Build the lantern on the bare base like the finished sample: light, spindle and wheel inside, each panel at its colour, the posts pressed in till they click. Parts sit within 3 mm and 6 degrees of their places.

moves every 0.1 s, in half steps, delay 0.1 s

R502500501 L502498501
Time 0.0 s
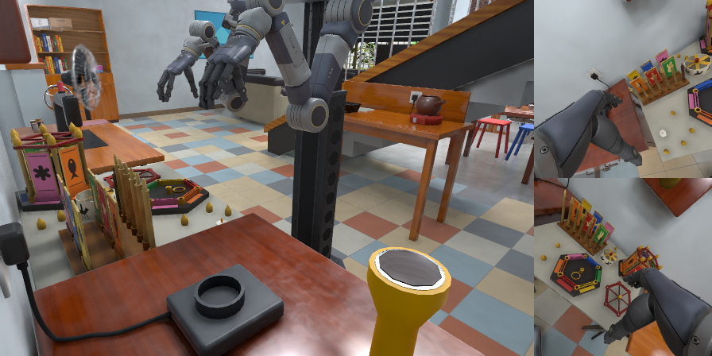C521 R425536530500600500432500427096t515488623i521606624m504606625r487607622l472604602e461546593 L475525437500600500568500573096t515512623i521394624m504394625r487393622l472396602e527540476

B501503499
L502500501 B502512497
R504498498 B504523495
B505534492
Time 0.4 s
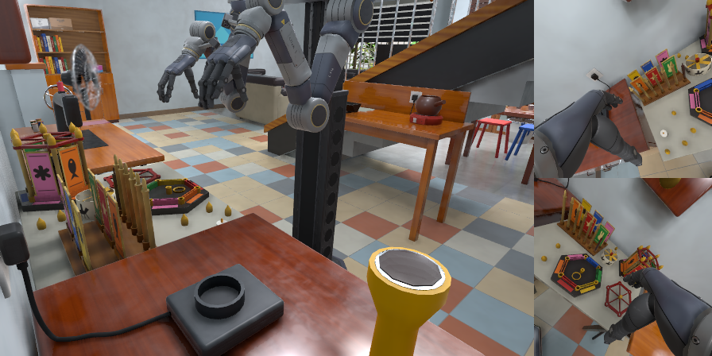C521 R427537528501600500431500427096t515488623i521606624m504606625r487607622l472604602e465546589 L476525435501600500569500573096t515512623i521394624m504394625r487393622l472396602e529540472

B507544490
B509552488
B510557486
B511560485
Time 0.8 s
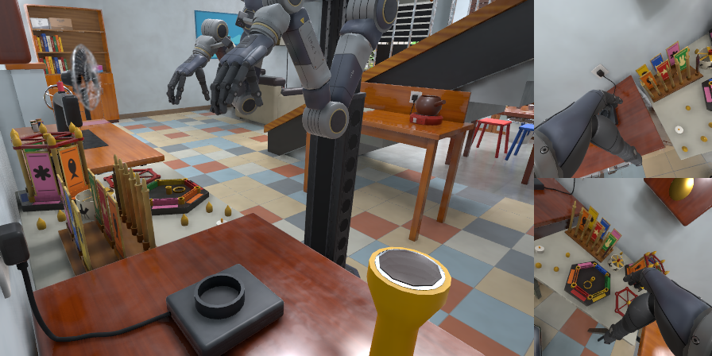C521 R441536512500600500429500430096t515488623i521606624m504606625r487607622l472604602e479546573 L487525417500600500571500570096t515512623i521394624m504394625r487393622l472396602e540540454

B511562485
B511562485
B510560486
B509555487
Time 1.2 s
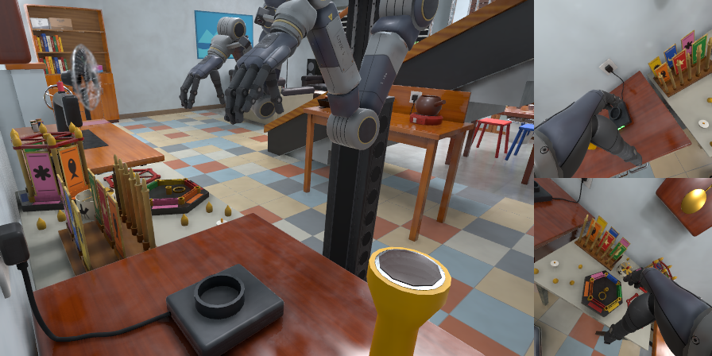C521 R456536494500600500425500433096t515488623i521606624m504606625r487607622l472604602e497546553 L497525397500600500574500567096t515512623i521394624m504394625r487393622l472396602e552540431

B508548488
B507540490
B505531493
B503520495
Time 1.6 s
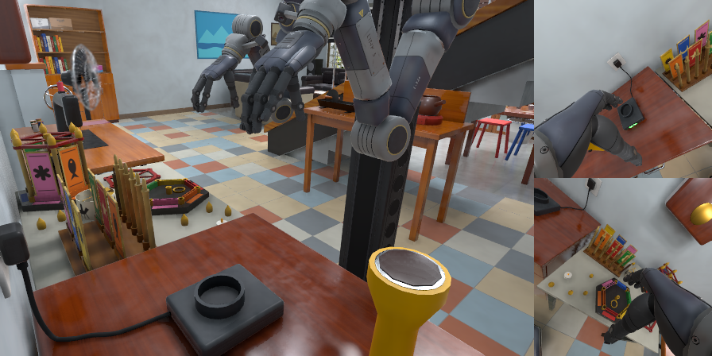C521 R466536481500600500423500436096t515488623i521606624m504606625r487607622l472604602e509546539 L504525383500600500576500564096t515512623i521394624m504394625r487393622l472396602e560540415

B502509497
hold
hold
L500498503
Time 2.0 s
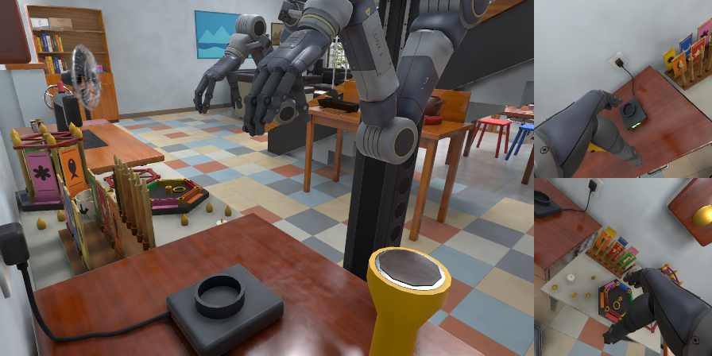C521 R466536480500600500423500436096t515488623i521606624m504606625r487607622l472604602e510546538 L504525382500600500577500564096t515512623i521394624m504394625r487393622l472396602e560540413

hold
hold
R504502498 L504502498
R502514501e499514502 L502514501e500514500
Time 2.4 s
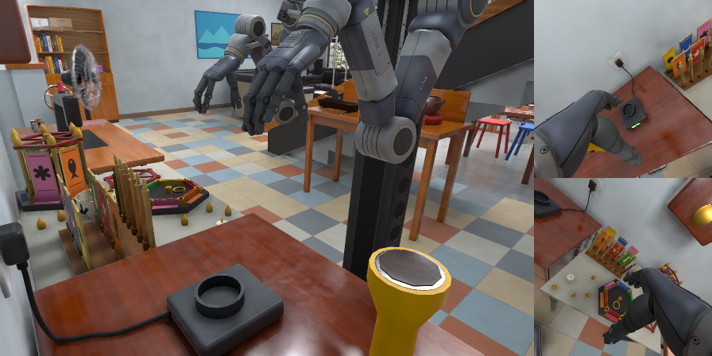C521 R467536480500600500423500436096t515488623i521606624m504606625r487607622l472604602e511546537 L504525381500600500577500564096t515512623i521394624m504394625r487393622l472396602e560540413

R500530503e493530502 L500530503e498532499
R502538501e493540502 L502538501e497540497
R503534500e496536502 L502532501e497536497
R503522500e496522502 L503520500e498522499
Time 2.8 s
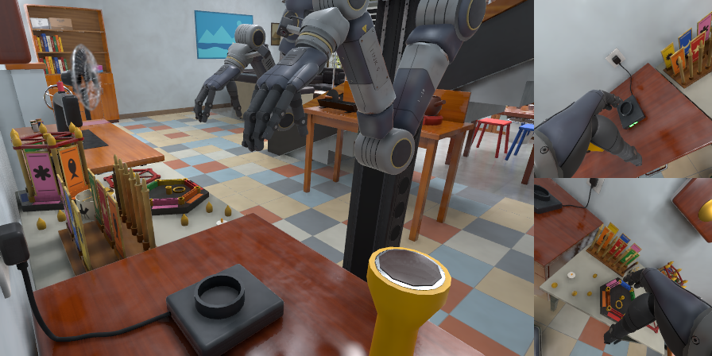C521 R466544480500600500423500436096t515488623i521606624m504606625r487607622l472604602e510553537 L504533382500600500577500564096t515512623i521394624m504394625r487393622l472396602e560548413

hold
hold
R503498503
hold
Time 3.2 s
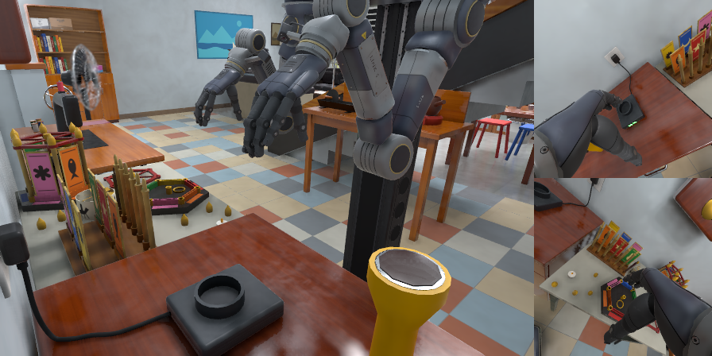C521 R467545480500600500423500436096t515488623i521606624m504606625r487607622l472604602e510554538 L504534382500600500577500564096t515512623i521394624m504394625r487393622l472396602e560548413

hold
hold
Ri501500500r500494501l500499500
Ri502500500m501500500r500467498l502482507
Rm502500500r502438474l505451500
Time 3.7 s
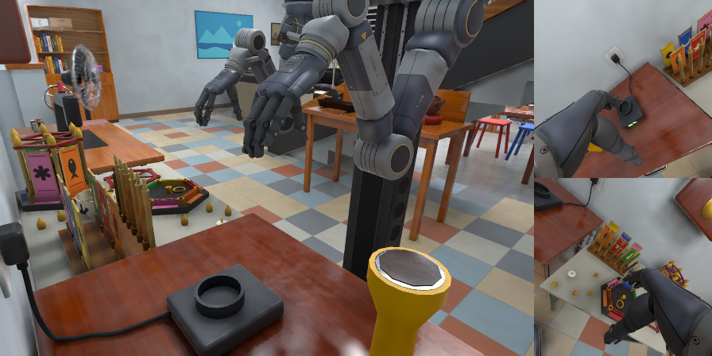C521 R467545480500600500423500436096t515488623i522605624m504606625r487596623l472600604e510554538 L504534382500600500577500564096t515512623i521394624m504394625r487393622l472396602e560548413

Ri502500500m502500500r502444453l507437475
Rr503468451l505455455
Rr502492471l503483458
Rr500499490l500499479
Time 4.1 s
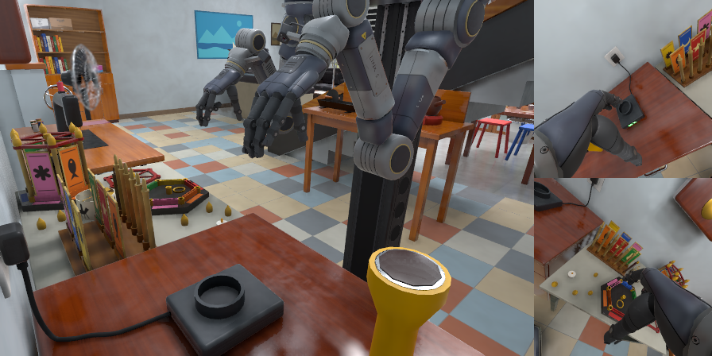C521 R467545480500600500423500436096t515488623i524605624m506606625r490540572l478538567e510554538 L504534382500600500577500564096t515512623i521394624m504394625r487393622l472396602e560548413

Rl501500496
R503504497t500507501i500490501m500492500r500501496l501500497 L506502500
R503512490t500512501i500485501m500488500 L515506497
R505524478t500512501i500486500m500488500 L531512492
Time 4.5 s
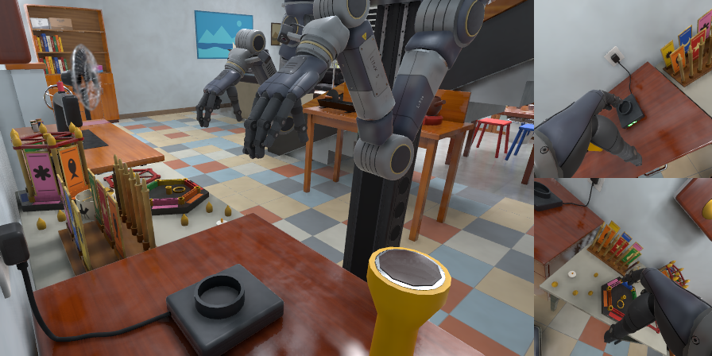C521 R467546479500600500423500436089t515494624i524596626m506600625r490540567l479539560e512555536 L506535381500600500577500564096t515512623i521394624m504394625r487393622l472396602e561549413

R506538465500502500500t500513500i500489500m500488500 L545522483
R506546455t500513500i500488500m500488500e542510481 L556530480
R508554447499506502500t500513500i500488500m500488500e504494529 L566536477
R508564444499510502500t500511500i500495500m500488500e470482554 L573540475
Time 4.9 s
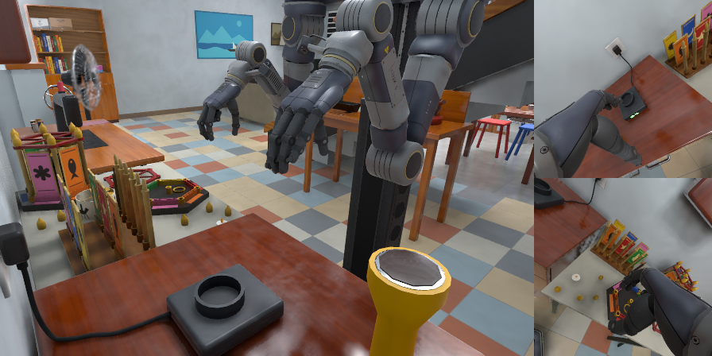C521 R468557469500600500421500438058t515510624i524581625m506585625r490540566l479539559e519557535 L517541377500600500577500564096t515512623i521394624m504394625r487393622l472396602e571554417

R508572438500510500500t500504500i500496500m500495500e454482539 L577544474
R509574434500512500500t500503500m500496500e459490508 L580546473
R510574430499512502500t500501500i500498500 L583548470
R510572430499512502500t500507499i500496499m500495499r500500498l500501499 L586548470
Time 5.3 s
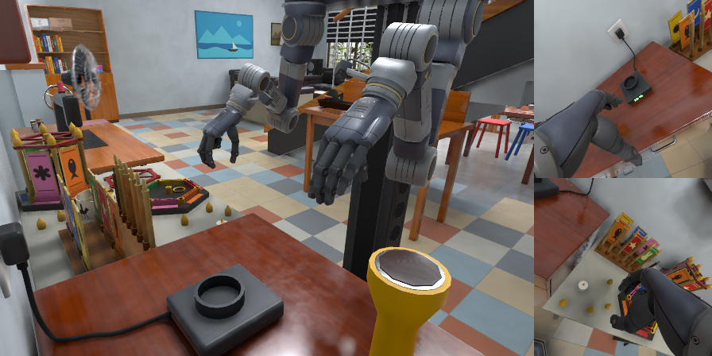C521 R469573455500600500416500445047t515515624i524577625m506578625r490540566l479539559e513555537 L535552371500600500577500564096t515512623i521394624m504394625r487393622l472396602e584558427

R510570430499510502500t500501500i500499500m500499500r500500499l500501500 L584546472
R507568433499506502500i500501500r500500501 L584546472
R507562443r500500501l500500501 L581546472
R506552455t500499500i500501500 L577546474
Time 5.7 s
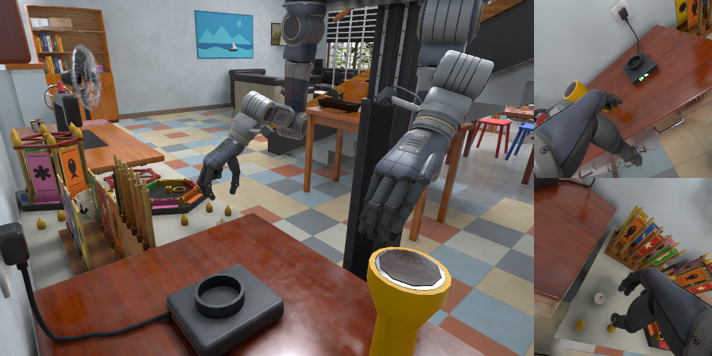C521 R470587441500600500414500450044t515517624i524576625m506576625r490540566l479540559e520558526 L551561365500600500577500564096t515512623i521394624m504394625r487393622l472396602e589559434

R503536471 L566540477
R503522484 L554532483
R501510493 L537522490
L522514495
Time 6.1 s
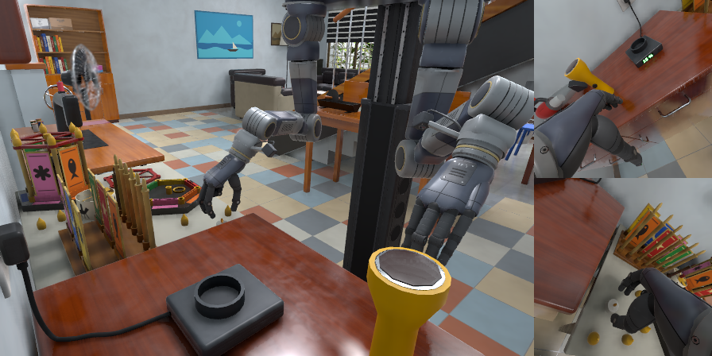C521 R471594435500600500414500450045t515517624i524577625m506577625r490540566l479539560e531559516 L565570359500600500577500564096t515512623i521394624m504394625r487393622l472396602e591559438

L511506499
hold
hold
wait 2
R502498504
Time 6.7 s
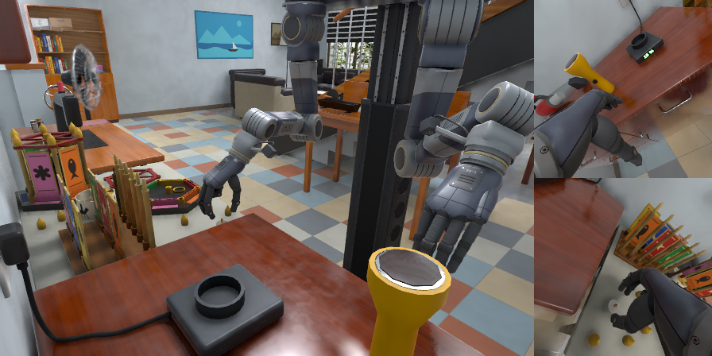C521 R471594435500600500414500450045t515517624i524577625m506577625r490540566l479539560e531559516 L567571359500600500577500564096t515512623i521394624m504394625r487393622l472396602e591559438

R500498506500502500500 L500498503
hold
L500498503
L500498503
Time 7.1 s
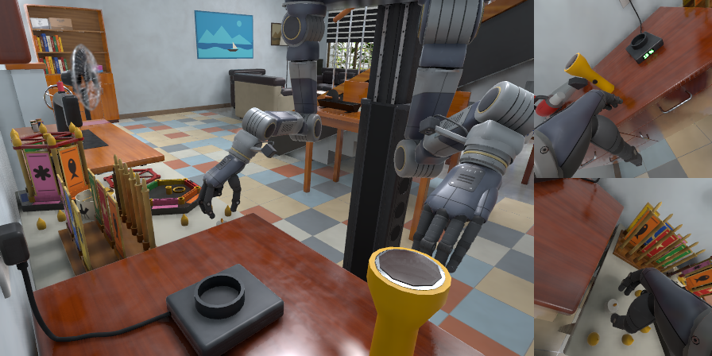C521 R471594435500600500413500450045t515517624i524577625m506577625r490540566l479539560e530559517 L567570359500600500577500564096t515512623i521394624m504394625r487393622l472396602e591559438

hold
R500504503
R500516503
R500526503t500505500i500495500m500495500
R500532503
